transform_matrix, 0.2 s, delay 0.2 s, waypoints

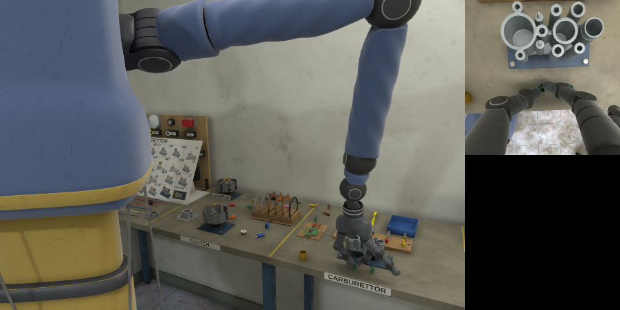R 102 -815 34, 12 -11 -99, -66 -75 0, 60, tips 0 -14 177, 15 11 178, -15 126 155. Base. Camera -858 -369 632, 97 -7 -22, -8 -100 -4
matrix: 0.743 -0.658 0.119 0.102 -0.650 -0.753 -0.107 -0.815 0.160 0.002 -0.987 0.034; gripper: 0.060; thumb: 0.000 -0.014 0.177; index: 0.015 0.011 0.178; middle: -0.015 0.126 0.155
base: 0.000 0.000 0.000

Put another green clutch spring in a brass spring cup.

matrix: 0.743 -0.658 0.119 0.107 -0.650 -0.753 -0.106 -0.810 0.159 0.001 -0.987 0.077; gripper: 0.046; thumb: 0.000 -0.007 0.174; index: 0.015 0.000 0.174; middle: -0.015 0.125 0.156
base: 0.000 0.000 -0.001
